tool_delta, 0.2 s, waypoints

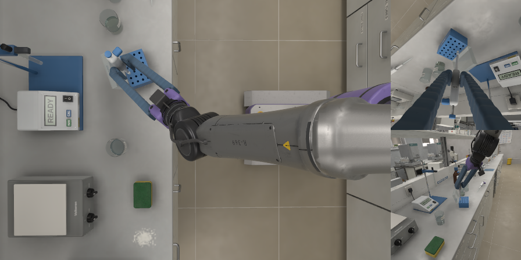R -200 831 183, -54 69 48, -67 -1 -74, 25. Camera 1028, 2 100 -1, 100 -2 0

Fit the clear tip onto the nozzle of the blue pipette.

R504500503500500500476
